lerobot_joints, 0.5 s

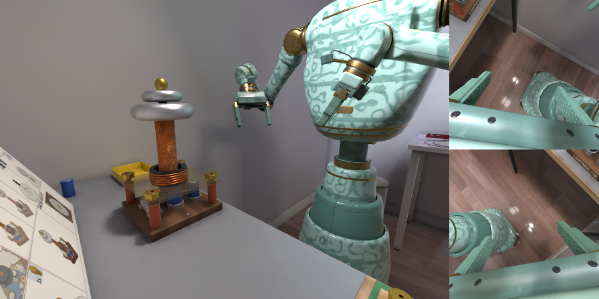R joints -6 37 3 135 97 -115 5, 321 -243 964, 21 42 -88, 90 -44 0, 110. L joints 48 32 -68 133 80 -100 45, 318 19 994, 15 -44 -88, -95 -31 -1, 110. Torso joints 406. Base. Camera 911 276 1046, -63 -74 -23, -76 65 -2
{"right_j1.pos": -6.3, "right_j2.pos": 36.7, "right_j3.pos": 3.4, "right_j4.pos": 135.0, "right_j5.pos": 97.2, "right_j6.pos": -115.1, "right_j7.pos": 4.8, "right_grip.pos": 100, "left_j1.pos": 47.9, "left_j2.pos": 32.2, "left_j3.pos": -67.9, "left_j4.pos": 132.9, "left_j5.pos": 80.3, "left_j6.pos": -100.2, "left_j7.pos": 44.6, "left_grip.pos": 100, "t1.pos": 406.4, "forward.pos": 0.0, "left.pos": 0.0, "turn_left.pos": 0.0}

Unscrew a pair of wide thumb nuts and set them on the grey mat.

{"right_j1.pos": -6.2, "right_j2.pos": 36.7, "right_j3.pos": 3.4, "right_j4.pos": 134.9, "right_j5.pos": 97.2, "right_j6.pos": -115.1, "right_j7.pos": 4.8, "right_grip.pos": 100, "left_j1.pos": 47.9, "left_j2.pos": 32.2, "left_j3.pos": -67.8, "left_j4.pos": 132.8, "left_j5.pos": 80.4, "left_j6.pos": -100.1, "left_j7.pos": 44.5, "left_grip.pos": 100, "t1.pos": 406.4, "forward.pos": 40.9, "left.pos": -4.3, "turn_left.pos": -0.4}
